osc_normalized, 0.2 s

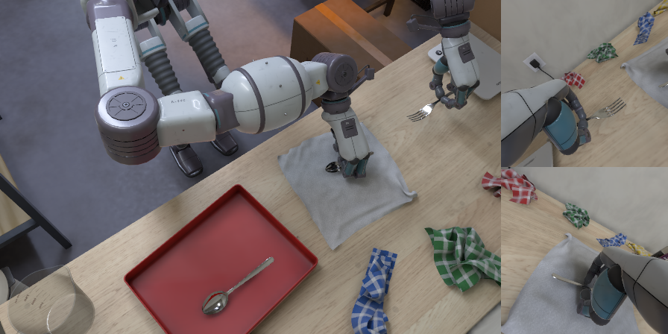R 755 39 852, 0 0 -100, 95 -30 0, 4, tips 24 40 133, 27 76 135, 9 54 93. L 778 331 920, 1 0 -100, -99 11 -1, 0, tips 25 -48 133, 27 -67 135, 9 -55 82. Base. Camera 1067 -472 1790, -41 29 -87, 58 81 0

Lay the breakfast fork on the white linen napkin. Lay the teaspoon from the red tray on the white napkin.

[0.000, 0.000, 0.069, 0.000, 0.000, 0.000, 0.88, -0.001, -0.008, -0.002, 0.000, 0.009, 0.000, 0.000, 0.000, 0.000, 0.000, 0.000, 0.000, 0.000, 0.000, 0.000, 1.00, 0.000, 0.000, 0.000, 0.000, 0.000, 0.000, 0.000, 0.000, 0.000, 0.000, 0.000, 0.000]
